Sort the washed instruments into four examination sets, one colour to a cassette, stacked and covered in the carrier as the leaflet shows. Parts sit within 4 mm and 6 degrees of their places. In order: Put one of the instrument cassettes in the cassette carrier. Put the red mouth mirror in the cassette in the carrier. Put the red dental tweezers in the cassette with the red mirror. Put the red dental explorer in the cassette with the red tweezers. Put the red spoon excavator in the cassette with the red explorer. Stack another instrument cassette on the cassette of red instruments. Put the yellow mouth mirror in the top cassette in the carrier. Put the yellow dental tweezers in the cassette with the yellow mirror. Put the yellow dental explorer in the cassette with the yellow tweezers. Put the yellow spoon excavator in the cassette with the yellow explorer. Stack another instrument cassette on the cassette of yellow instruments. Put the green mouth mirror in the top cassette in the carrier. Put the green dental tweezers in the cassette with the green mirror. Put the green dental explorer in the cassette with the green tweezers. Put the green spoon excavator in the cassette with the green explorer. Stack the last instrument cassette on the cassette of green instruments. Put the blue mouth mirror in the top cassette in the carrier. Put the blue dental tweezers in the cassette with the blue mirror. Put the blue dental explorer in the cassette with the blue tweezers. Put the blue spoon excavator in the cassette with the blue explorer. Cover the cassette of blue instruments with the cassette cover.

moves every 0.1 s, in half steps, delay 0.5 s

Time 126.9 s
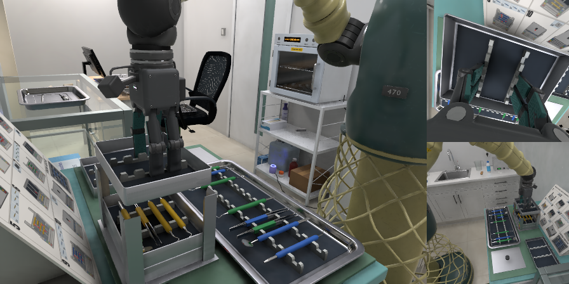C521 R476548363500600500448500586066e522424458

hold
hold
hold
R503508503
R505520504
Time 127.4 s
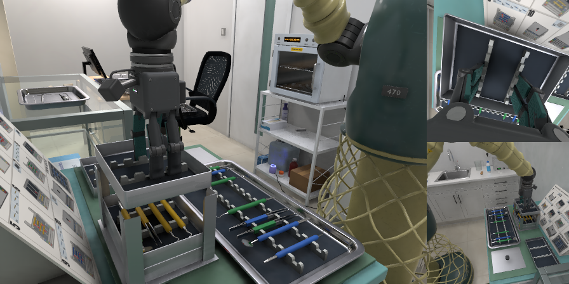C521 R476549363500600500448500586066e521424458

R503530503
R504536501
R504550501
R501562503e472562464
R501558503e473560468
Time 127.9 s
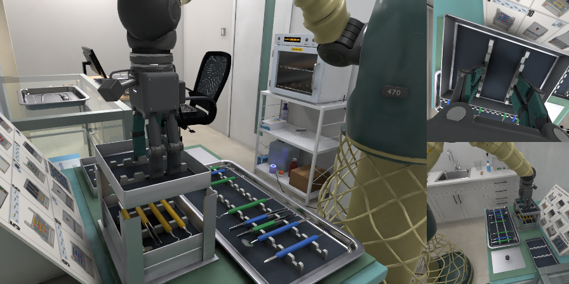C521 R476549363500600499448500586066e521425458

R502544501e480552470
R504526501e483544474
R504514501
hold
